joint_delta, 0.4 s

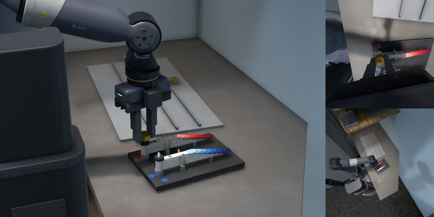R joints 98 -5 113 0 73 -118, 25 -244 855, 0 0 -100, 34 -94 0, 25. Torso joints 293. Base. Camera -954 25 1402, 86 -27 -43, -31 -95 -1

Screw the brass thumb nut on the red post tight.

R501498500501500999494 B500500500
